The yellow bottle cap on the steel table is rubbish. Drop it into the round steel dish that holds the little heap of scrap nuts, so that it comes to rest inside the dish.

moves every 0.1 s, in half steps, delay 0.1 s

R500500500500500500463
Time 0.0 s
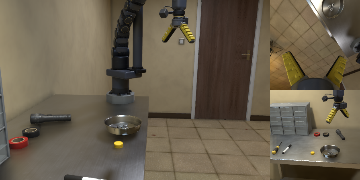C513 R539511487500600500436500577088e517453528

R489510491500494500500
R470526478498486501500
R451544465496478501500
R436556455496472501500
R428564451499470503500
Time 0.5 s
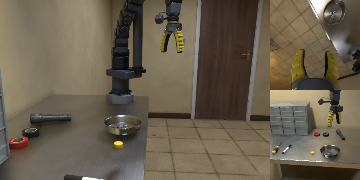C513 R531518481500600499427501568053e514455525

R429566447496468501500
R429568449496468501500
R429570449494468502500
R430570451496468501500
R432570450496466501500
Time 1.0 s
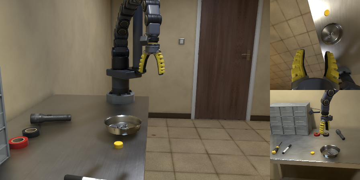C513 R512536467499600495410501543053e503466514

R434574451496466501500
R436574451494468502500
R439578452494468502500
R441580453496468501500
R445586459497470503500
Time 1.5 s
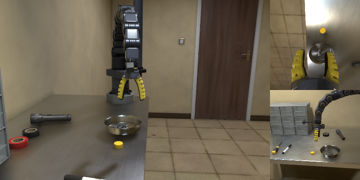C513 R494557454500600491401501513053e491482501

R453588462496474501500
R466580471498484501500
R479566481498494501500
R493540490
R497518499
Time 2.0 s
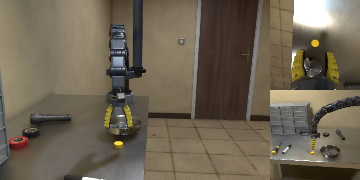C513 R484578446500599490400500497053e482504493

R500502500
hold
hold
R499512498
R500532494
R500546494
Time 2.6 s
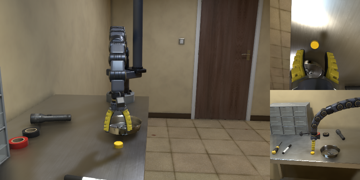C513 R484581445500599489400500497053e482506493

R500546494
R499536496
R499528498
R501516497
hold
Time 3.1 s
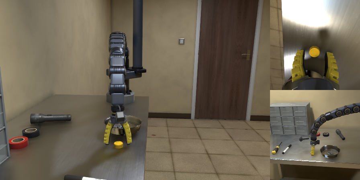C513 R484591444500599490400500497053e482518491

R500500500
R500500500500500500470
hold
hold
hold
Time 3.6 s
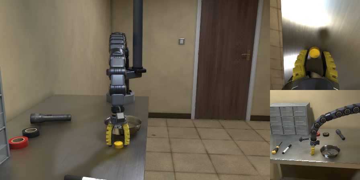C513 R484591444500599490400500497030e482518491

hold
hold
R500500500500500500494
hold
hold
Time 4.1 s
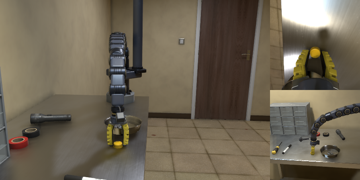C513 R484591444500599489400500497029e482518491

hold
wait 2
R500474500
R501446502
R500426508
R501424523502498499500
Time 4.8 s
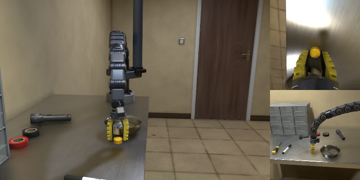C513 R484585444500599489400500497029e482512492

R504450545
R506486565500498500500
R507502575500498500500
R505506584
R503504591500498500500e518462545
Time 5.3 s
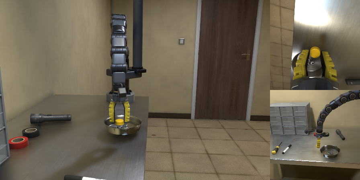C513 R485575458501599490400500496029e483493499

R503504596e521464548
R499506599
R507504584502498499500
R505502561
R503502535
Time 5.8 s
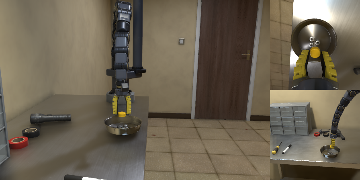C513 R486576483501599489400500494029e488484511

R501500510
hold
R500500500
R498502501
R499518503
R499538504
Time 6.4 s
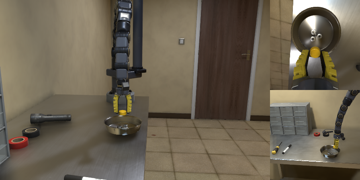C513 R486577487501599490400500494029e488483512

R500542506
R499534504500500500512
R500518500
hold
hold
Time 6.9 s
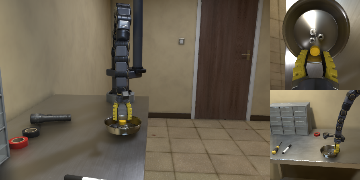C513 R486585488501599490400500494039e487490510

hold
hold
R500474500
R500448500500500500540
R499430509500500500540
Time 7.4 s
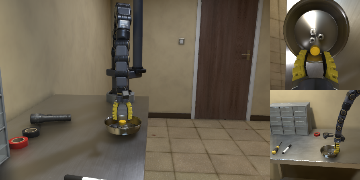C513 R486583488501599490400500494039e488488511

R498424521500500500540
R498424534500500500518
R497432545
R497444545
R497458537
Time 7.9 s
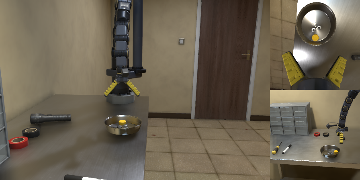C513 R486564496501599490400500494088e488470522

R498480521
R500494506
R500500500
hold
hold
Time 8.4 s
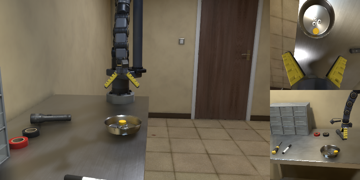C513 R486558501501599490400500494088e488465528

hold
hold
hold
hold
hold
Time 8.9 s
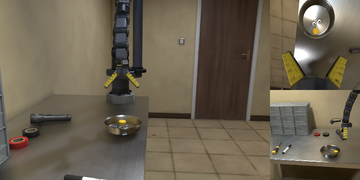C513 R486558501501599490400500494088e488465528

hold
hold
hold
hold
hold
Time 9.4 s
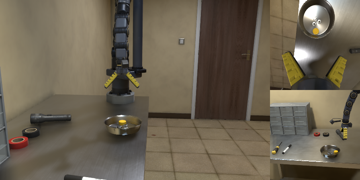C513 R486558501501599490400500494088e488465528

done
